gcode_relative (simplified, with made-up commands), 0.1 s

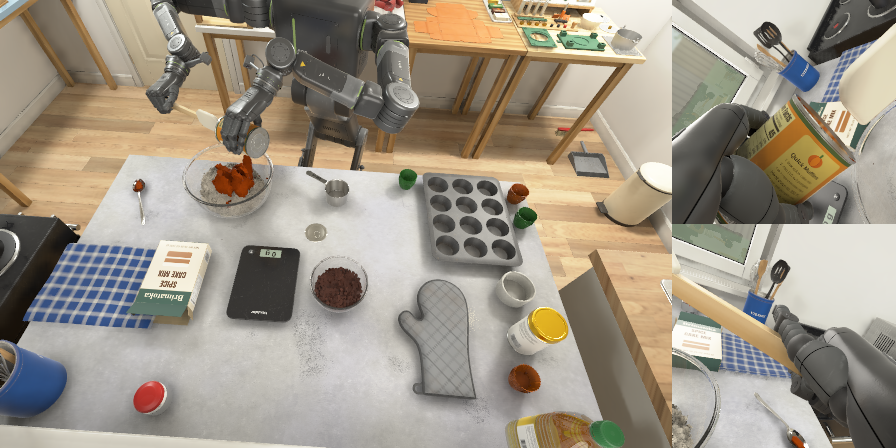R 468 -290 213, 50 25 -83, 87 -16 47, 0, tips 65 98 76, 23 44 58, 5 45 53, -13 42 47, -28 38 45. L 534 -1 284, 34 6 -94, -87 40 -29, 57, tips 17 -10 124, 21 -84 124, 4 -81 125, -12 -82 121, -28 -87 109. Base. Camera 1067 416 865, -55 -17 -82, -35 94 4

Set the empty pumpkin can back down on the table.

T1 G91 G1 X-4.1 Y2.7 Z-0.7 A1.6 B5.4 C0.6 S0.0
T2 G91 G1 X1.8 Y-0.2 Z0.6 A-0.6 B-3.5 C-0.5 S42.2
